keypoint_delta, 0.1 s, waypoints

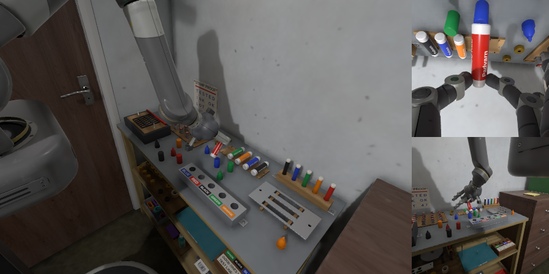R 68 450 668, 55 70 46, -66 3 75, 17, tips 0 -23 175, 30 100 174, 0 17 177, -30 100 174. Base. Camera 584, 1 55 83, 100 -2 0

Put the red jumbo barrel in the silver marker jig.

R457516445517448540535448520t500518493i500500500m500474487r500500500 B500500500
